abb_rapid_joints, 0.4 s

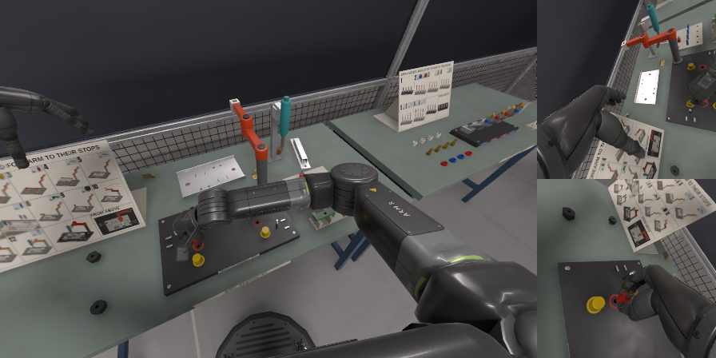R joints 69 6 -94 96 46 -56 39, 366 165 63, 0 0 -100, 49 87 0, 11, tips 15 33 124, 24 58 126, 6 59 125, -10 43 56, -22 42 51. L joints 83 70 -50 97 97 -87 -7, 451 363 371, 0 0 -100, -82 57 0, 96, tips 15 12 123, 21 -106 124, 4 -106 125, -13 -107 122, -28 -104 102. Torso joints 371. Base. Head -9 47. Camera 72 -8 613, 67 -11 -73, -15 -99 0
T_ROB_R: MoveAbsJ [69.1,6.0,-93.5,96.4,46.5,-56.2,38.5], vmax, fine, tool0;
T_ROB_R: g_MoveTo 11.3;
T_ROB_R: Set_thumb [15.3,32.6,124.5];
T_ROB_R: Set_index [24.3,58.5,125.9];
T_ROB_R: Set_middle [6.3,59.3,125.3];
T_ROB_R: Set_ring [-10.2,43.1,55.8];
T_ROB_R: Set_little [-22.0,42.2,50.8];
T_ROB_L: MoveAbsJ [82.9,70.0,-49.6,96.9,96.6,-86.8,-7.2], vmax, fine, tool0;
T_ROB_L: g_MoveTo 96.0;
T_ROB_L: Set_thumb [15.1,12.0,123.1];
T_ROB_L: Set_index [21.1,-105.7,124.2];
T_ROB_L: Set_middle [4.0,-106.2,125.3];
T_ROB_L: Set_ring [-12.5,-106.9,121.5];
T_ROB_L: Set_little [-28.1,-104.4,102.2];
Set_torso [370.9];
Set_base [0.0,0.0,0.0];
Set_head [-8.9,46.9];

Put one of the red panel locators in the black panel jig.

T_ROB_R: MoveAbsJ [69.1,6.0,-94.4,96.1,45.8,-55.1,39.1], vmax, fine, tool0;
T_ROB_R: g_MoveTo 0.1;
T_ROB_R: Set_thumb [17.9,49.4,119.3];
T_ROB_R: Set_index [22.0,48.2,122.1];
T_ROB_R: Set_middle [5.9,52.9,122.7];
T_ROB_R: Set_ring [-10.2,42.8,55.8];
T_ROB_R: Set_little [-21.5,41.8,51.2];
T_ROB_L: MoveAbsJ [82.8,70.0,-49.6,96.9,96.6,-86.7,-7.3], vmax, fine, tool0;
Set_base [0.1,0.0,0.0];
